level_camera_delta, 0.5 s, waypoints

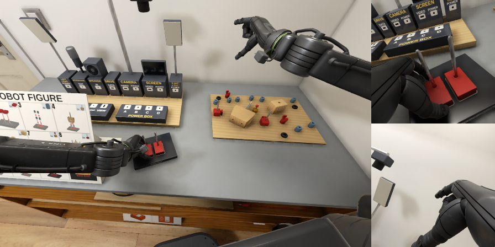R 158 168 496, -44 59 68, -8 -78 63, 61, tips 13 -10 103, 13 89 104, 5 37 63, -8 33 55, -18 33 50. L -145 484 299, 38 92 14, 31 1 -95, 30, tips 13 -9 105, 13 -66 105, 5 -38 53, -9 -36 47, -18 -35 43. Base. Head -12 48. Camera 1345, 0 74 67, 100 0 0

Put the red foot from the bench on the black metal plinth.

R500500500500500500469t500522502i500477502m500500500r500500500l499500500 L500501500500500500503t500503500i500497500m500500500r500500500l500500500 B500500500
